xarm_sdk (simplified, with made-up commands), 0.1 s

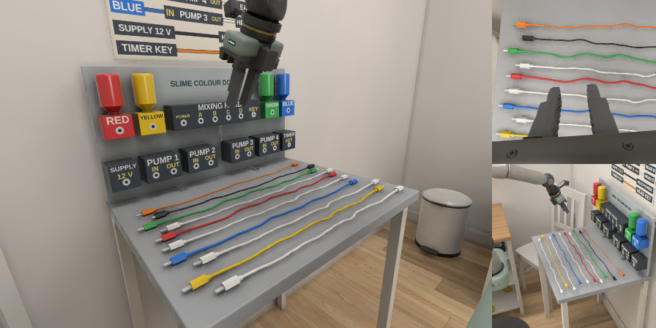R 537 108 263, 44 7 -90, 15 -99 0, 26. Camera 105 422 287, 76 -58 -28, -61 -79 -4
arm.set_servo_cartesian([536.8, 107.8, 262.6, 180.0, -26.1, 8.7])
arm.set_gripper_position(204)

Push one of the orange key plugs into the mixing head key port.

arm.set_servo_cartesian([543.6, 134.3, 239.3, 179.9, -28.7, 9.7])
